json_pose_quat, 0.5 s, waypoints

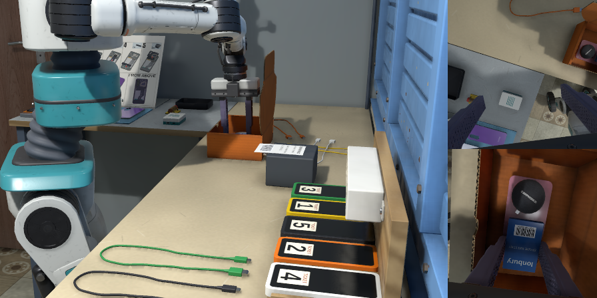R 465 102 42, 4 -3 -100, 89 -45 5, 54. L 466 427 308, 0 0 -100, 0 -100 0, 128. Base. Camera 69 -1336 441, 23 93 -28, 97 -24 0
{"right": {"position": [0.465, 0.102, 0.042], "rotation": [0.023, 0.850, 0.526, 0.012], "gripper": 0.054}, "left": {"position": [0.466, 0.427, 0.308], "rotation": [0.000, 1.000, 0.000, 0.000], "gripper": 0.128}, "base": [0.000, 0.000, 0.000]}

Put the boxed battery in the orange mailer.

{"right": {"position": [0.466, 0.101, 0.029], "rotation": [0.021, 0.850, 0.526, 0.015], "gripper": 0.065}}
